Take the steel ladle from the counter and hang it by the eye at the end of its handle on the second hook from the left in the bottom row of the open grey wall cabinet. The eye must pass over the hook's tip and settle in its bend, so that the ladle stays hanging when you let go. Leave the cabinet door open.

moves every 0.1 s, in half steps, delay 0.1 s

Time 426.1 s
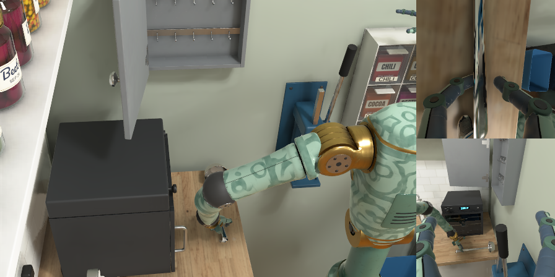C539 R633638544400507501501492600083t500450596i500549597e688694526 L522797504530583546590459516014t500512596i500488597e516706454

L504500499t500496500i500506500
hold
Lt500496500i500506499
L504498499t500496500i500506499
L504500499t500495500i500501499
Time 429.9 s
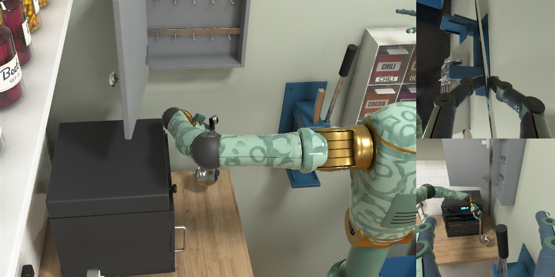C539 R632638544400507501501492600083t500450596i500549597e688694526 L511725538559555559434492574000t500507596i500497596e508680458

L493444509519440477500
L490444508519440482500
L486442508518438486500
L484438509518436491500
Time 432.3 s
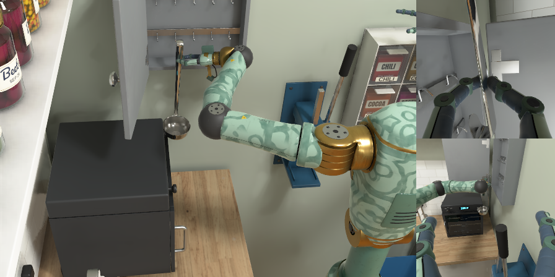C539 R633638544400507501501492600083t500450596i500549597e688694526 L487675550404519519478485404000t500506595i500496597e513675481

L494498539
L495498536
L497498531
L499498524
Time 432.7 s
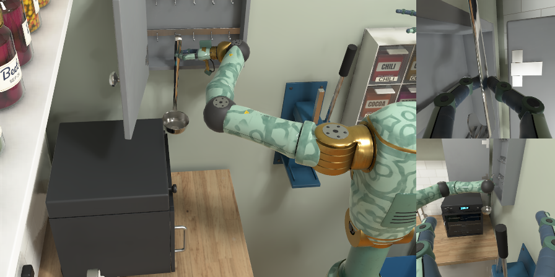C539 R633638545400507501501492600083t500450596i500549597e688694526 L485675558404519519478485404000t500506595i500496597e515676487

L499496518
L500496515i500518489
L502498510
hold
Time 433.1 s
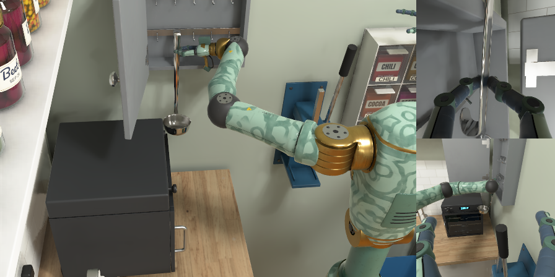C539 R633638544400507501501492600083t500450596i500549597e688694526 L485675563404519519478485404000t500505595i500496597e518676492

hold
hold
L503504497
L503508497
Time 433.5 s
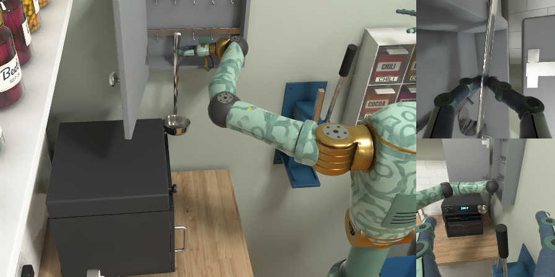C539 R633638544400507501501492600083t500450596i500549597e688694526 L485675563404519519478485404000t500505595i500496597e518676492

L503512497
L500512496
hold
L501500497
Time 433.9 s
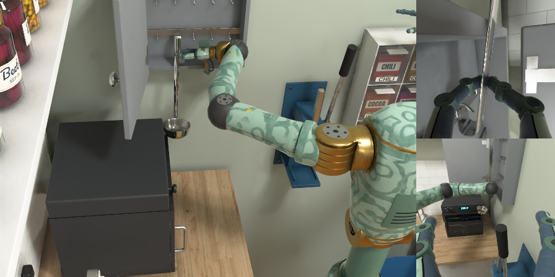C539 R633638544400507501501492600083t500450596i500549597e688694526 L485678562404519520478485404000t500505595i500496597e518677491

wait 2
Lt500494497i500510495
Lt500499500i500501500
L499500498t500502500i500498500
Lt500503500i500496500
Lt500510500i500487500
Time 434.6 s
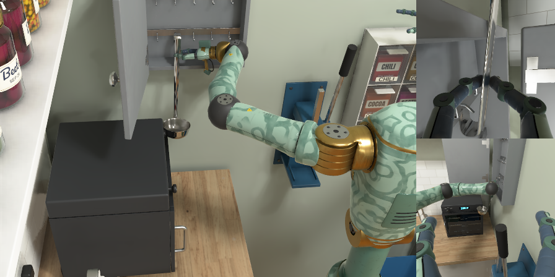C539 R633638545400507501501492600083t500450596i500549597e688694526 L485678562404519520478485404004t500509596i500494597e518677491

Lt500525500i500476500
Lt500534500i500468500
Lt500530500i500467499
hold
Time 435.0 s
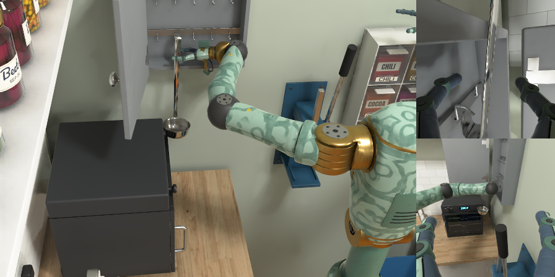C539 R633638545400507501501492600083t500450596i500549597e688694526 L484678563404519520477485404059t500538597i500468598e517677491

hold
Li500495499
Li500495499
Li500494499
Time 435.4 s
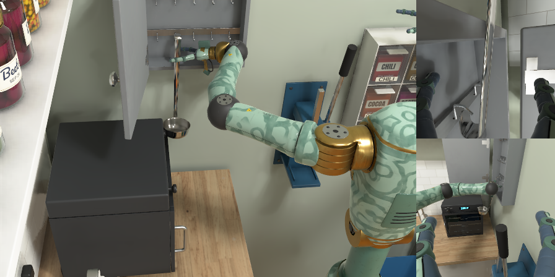C539 R633638544400507501501492600083t500450596i500549597e688694526 L484678562404519520478485404083t500549596i500455598e517677491

Li500493498
hold
Li500492496
Li500491496
Li500490495
L511498500
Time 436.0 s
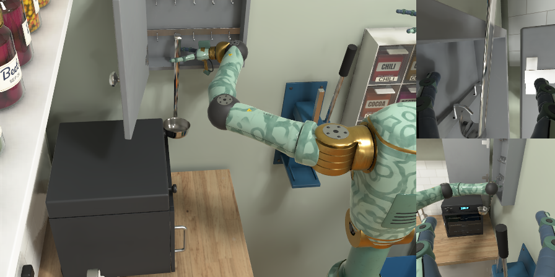C539 R633638544400507501501492600083t500450596i500549597e688694526 L484678562404519520478485404083t500549596i500455599e517677491

L524498501i500489495
L535498495500504500500i500488495
L542498485500508500500i500488494
L544498469500514500500
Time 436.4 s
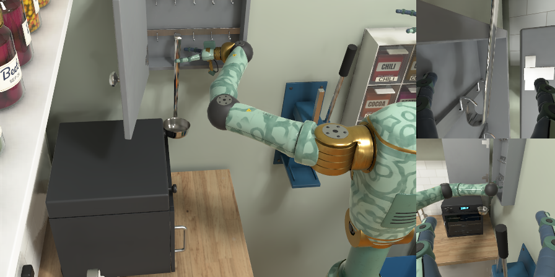C539 R633638545400507501501492600083t500450596i500549597e688694526 L490678561404519522475485404083t500549596i500447596e517677490

L541500453500522500500i500496498
L537500442500528500500i500504502
L535500436500532500500i500507504
L535502436500532500500
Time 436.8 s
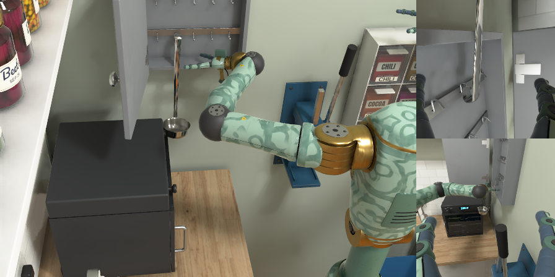C539 R633638544400507501501492600083t500450596i500549597e688694526 L498678552409519538459485410083t500549596i500445594e512677480

L534502441500530500500i500504502
L530500451500526500500
L523500465500518500500
L513500478500510500500
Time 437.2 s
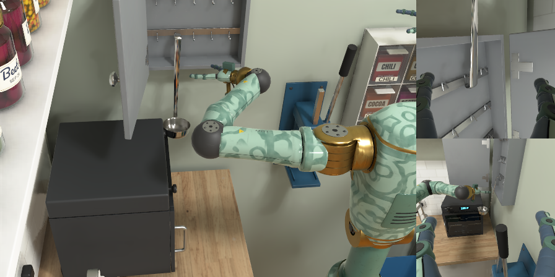C539 R633638544400507501501492600083t500450596i500549597e688694526 L504679541419519556441485420083t500549596i500450597e509676463

hold
L503498497
hold
hold
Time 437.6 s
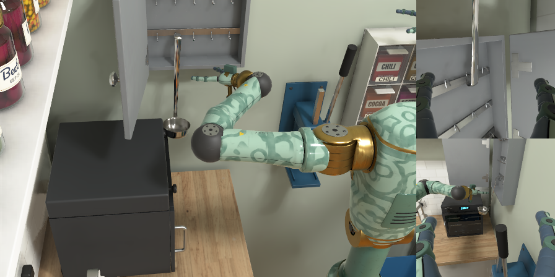C539 R633638545400507501501492600083t500450596i500549597e688694526 L505679540421519558439485422083t500549596i500450597e508675460

hold
hold
hold
hold
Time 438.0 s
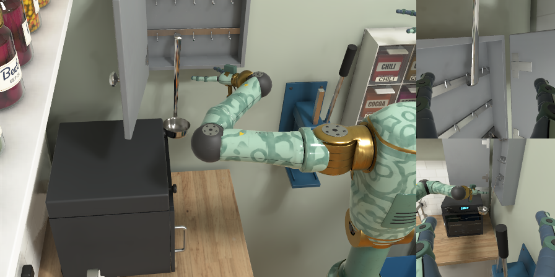C539 R633638544400507501501492600083t500450596i500549597e688694526 L505679540421519558439485422083t500549596i500450597e508675459

hold
hold
hold
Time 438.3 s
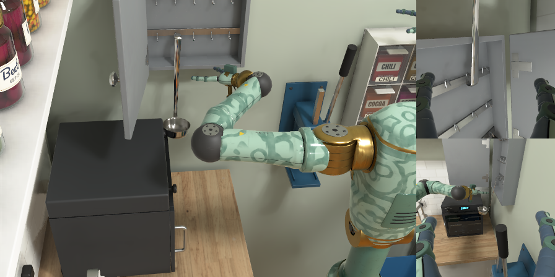C539 R633638544400507501501492600083t500450596i500549597e688694526 L505679540421519558439485422083t500549596i500450597e508675460

hold
hold
hold
hold
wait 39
done
